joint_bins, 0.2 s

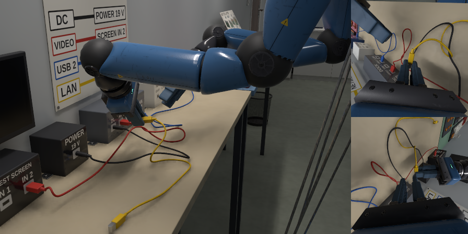R joints -15 -7 107 35 -63 20, 475 7 124, 42 64 -64, 0 71 71, 19. L joints 1 17 78 39 -98 12, 523 86 93, -7 -63 -78, -18 77 -61, 11. Torso joints 801. Base. Camera 164 863 389, 30 -90 -33, -95 -32 0

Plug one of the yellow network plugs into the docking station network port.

128 128 128 128 128 128 51 121 133 117 139 133 109 0 128 128 128 128
